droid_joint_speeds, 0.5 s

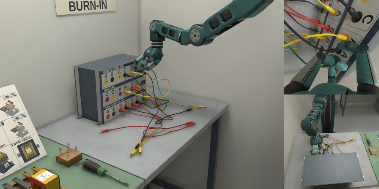R joints 13 49 51 9 -107 -11, 688 -84 1058, 58 14 -81, 82 -11 57, 36, tips 0 29 106, 21 12 147, -22 13 147. Torso joints 836. Base. Camera -145 1079 1441, 55 -77 -34, -82 -58 -1

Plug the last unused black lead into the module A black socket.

[0.00, 0.01, -0.03, 0.00, 0.01, 0.00, 0.80, 0.000, 0.000, 0.000, -0.011, -0.006, 0.005, 0.011, -0.008, 0.005, 0.000, 0.000, 0.000, 0.000]
